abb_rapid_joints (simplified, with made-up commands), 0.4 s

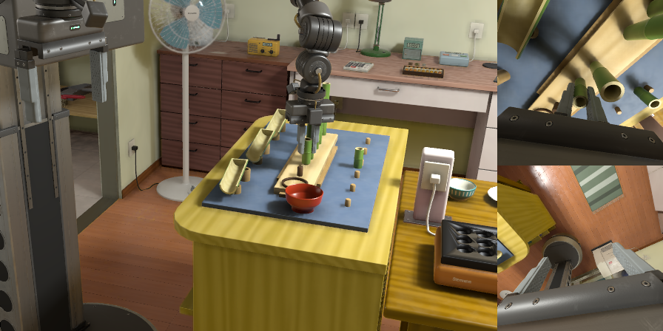R joints -38 138 39 118 -63 26 155, 453 -358 367, 0 0 -100, 0 -100 0, 110. L joints 85 53 -115 101 -62 -9 93, 458 397 73, 0 1 -100, 69 72 0, 21. Torso joints 784. Base. Camera 1111 -947 629, -48 79 -38, 85 53 3
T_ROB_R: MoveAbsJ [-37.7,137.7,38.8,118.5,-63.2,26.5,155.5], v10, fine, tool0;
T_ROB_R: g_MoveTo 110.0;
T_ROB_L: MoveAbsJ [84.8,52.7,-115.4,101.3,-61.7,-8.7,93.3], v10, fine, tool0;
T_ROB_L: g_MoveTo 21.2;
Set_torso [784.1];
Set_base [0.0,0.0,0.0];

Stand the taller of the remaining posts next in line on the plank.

T_ROB_R: MoveAbsJ [-38.0,138.2,39.0,118.0,-63.1,26.7,155.6], v10, fine, tool0;
T_ROB_L: MoveAbsJ [82.5,52.1,-115.6,98.6,-59.9,-8.4,91.4], v30, fine, tool0;
T_ROB_L: g_MoveTo 0.3;
Set_base [-0.1,0.0,0.0];
